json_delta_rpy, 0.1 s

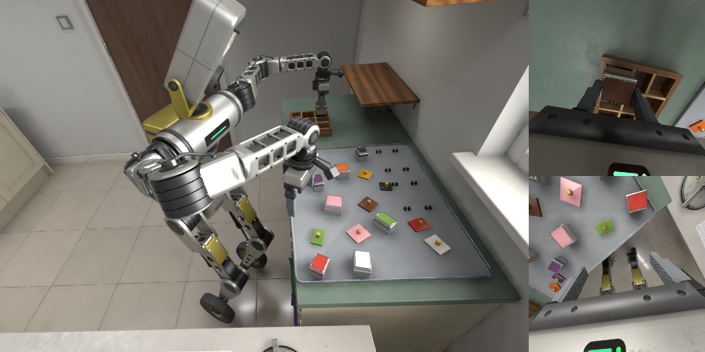R 402 -44 208, 0 0 -100, 0 -100 0, 110. L 203 660 102, 0 0 -100, 46 -89 0, 53. Base. Camera 599 -512 753, -41 62 -67, 87 49 -8

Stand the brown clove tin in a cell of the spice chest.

{"left": {"position": {"x": -0.2, "y": 0.2, "z": -1.7}, "grip": 0.39}}
